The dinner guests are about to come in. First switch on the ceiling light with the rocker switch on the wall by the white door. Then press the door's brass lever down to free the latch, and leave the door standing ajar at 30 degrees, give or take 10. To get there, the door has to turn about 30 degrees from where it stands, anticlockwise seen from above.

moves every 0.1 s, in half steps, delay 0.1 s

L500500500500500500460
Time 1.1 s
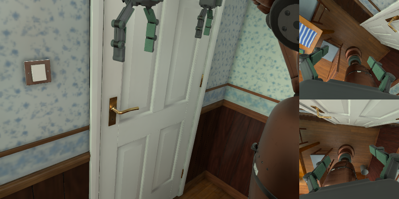C523 R562530509500600500543500590138e642500508 L497533392500600500543500590138e565496343

R502500500 L492502501498502502460
R506500499498500502500 L480508504499506506460e483512494
R512500499e514508518 L457520509498512514460e468524488
R518500500497498504500e522512528 L431532516497520523460e460530489
R526500499495498505500e526518535 L410544523493526529460
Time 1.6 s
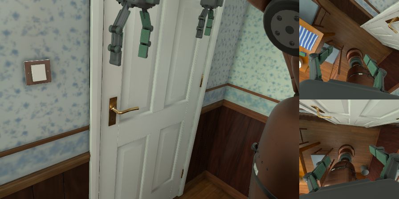C523 R564530509499600499543501590138e643500509 L492535393496600499547503588111e563498343

R530500500493496505500e533522540 L395552531494528533460
R540500501489496507500e542522543 L392560539492530535460e462530503
R544502501489496507500 L389564544495530539460e457536497
R550502500487496510500 L389568548495530539460
R554502497487496510500 L389568552497530539460
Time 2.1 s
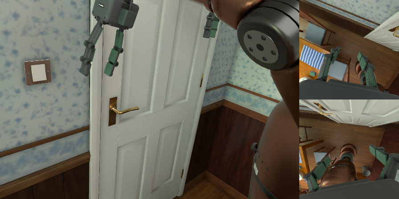C523 R571531509494600493541509591138e651505517 L470546400472596497561520576066e554504344

R556500499485494510500 L390568556497530539460
R558500499485494508500e556538546 L393566564497530541460e469530512
R556500499485494508500 L395566565497530543460e472526518
R554502499485494508500 L398564569497528543466
R550500500485494508500 L402560570497528543500
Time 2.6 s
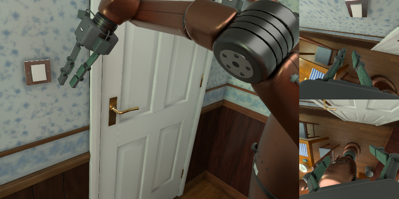C523 R582531509487598483536521591138e664511526 L447561412446584503567541562021e546512347

R544500499487494506500 L406554574499526542500e460548521
R538500497488494503500 L410542571499526542500e458554517
R530500498492494503500 L418534569499524540500
R524500497494496503500 L433522561500520536500
R518498498494498503500 L453510548499514528500
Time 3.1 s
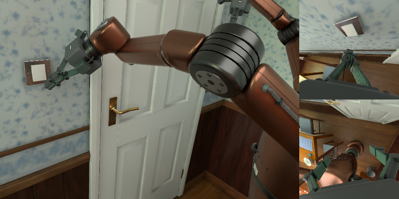C523 R591531509484595474531530590138e673518531 L428571427426566512563561548000e538522352

R514498500 L473502529500510518500e485522506
hold
L494500503
L498500498502500502500
R500500498
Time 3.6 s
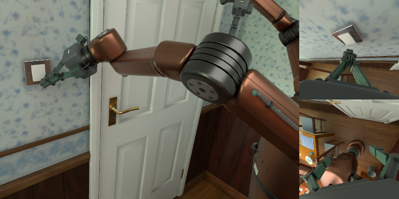C523 R593531509483594472530532590138e675519532 L423572432420558517559567545000e535526354

hold
hold
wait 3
L502498500
R502500498
hold
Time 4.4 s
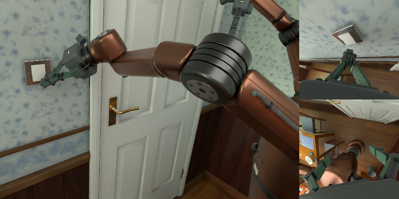C523 R593531509483594472530532590138e675519532 L423572432420558517558567546000e535526354

hold
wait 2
L498500500
L495500505
L493500509
L491500511
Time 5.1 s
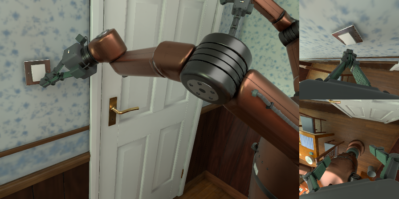C523 R593531508483594472530532590138e675519532 L423572432420558517558567546000e535526354

L491502511
L491502509
L491502509
L491502509
L491500509
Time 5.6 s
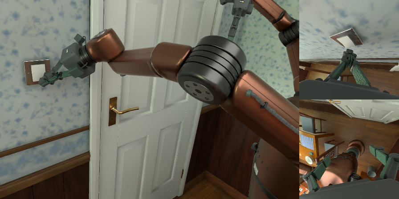C523 R593531508483594472530532590138e675519532 L421572435420558517558567546000e534528358

L491500511
L491498509
L491500511
L491500509
L489500511
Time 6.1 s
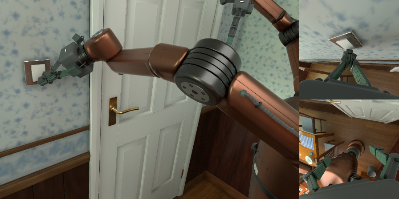C523 R593531508483594472530532590138e675519532 L419572437420558516558567546000e534530361

L486500514
R496500502 L484500516
L486500516
R498500500 L498500500
hold
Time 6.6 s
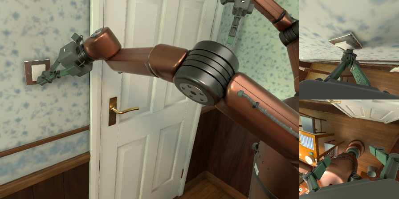C523 R593531508483594472530532590138e675519532 L418572438420558516558567546000e533531363

hold
hold
L498500502
hold
L500500502498502500500
L508500497496506502500
